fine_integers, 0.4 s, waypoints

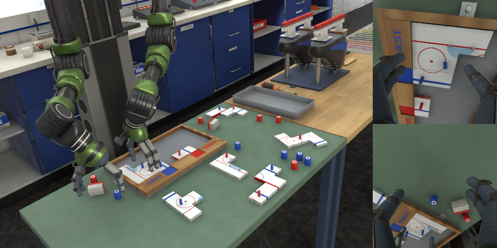R 380 -359 99, 1 0 -100, -76 -65 -1, 103, tips 0 -61 146, 12 59 147, -12 60 147. L 307 -156 54, 10 -1 -99, -99 0 -10, 97, tips 0 58 146, 12 -56 147, -12 -56 147. Base. Camera 1170 -701 693, -67 59 -46, 70 71 -10
38015,-35888,9950,-28497,13068,-61,10325,0,-6088,14575,1152,5939,14696,-1151,5954,14682,30739,-15649,5379,-21671,21765,-1227,9685,0,5763,14583,1151,-5621,14664,-1151,-5642,14663,0,0,0

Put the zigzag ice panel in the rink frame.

38130,-35458,9944,-28547,12941,-36,10382,0,-6116,14569,1151,5976,14690,-1152,5990,14676,31094,-15004,6076,-22033,21381,-1162,9277,0,5462,14584,1151,-5221,14664,-1151,-5242,14663,-6,5,-3
